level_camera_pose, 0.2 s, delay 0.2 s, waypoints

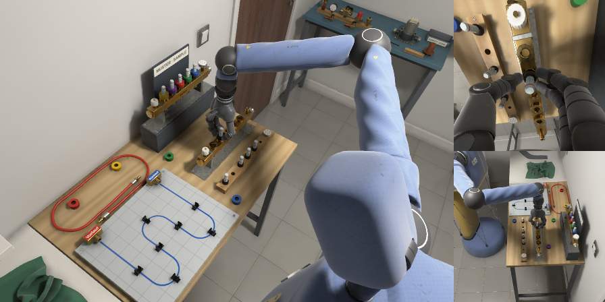R 68 986 963, 1 100 0, -67 1 75, 23, tips 0 -24 177, 15 21 177, -15 23 178. Camera 1118, 7 75 66, 100 -9 0
R517746491501600500433501575023t500500500i500500500m500500500

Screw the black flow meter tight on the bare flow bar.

R517747491501600500409501542028t500498500i500502501m500501500
